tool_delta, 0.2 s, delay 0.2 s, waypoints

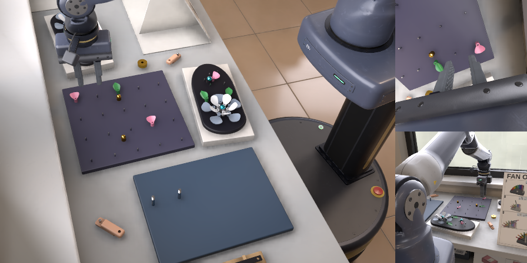R -194 747 754, 1 100 0, -98 1 -20, 29. Base. Camera 815, 5 77 63, 100 -7 0

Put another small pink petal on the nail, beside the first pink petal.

R500539502498499485500 B500500500
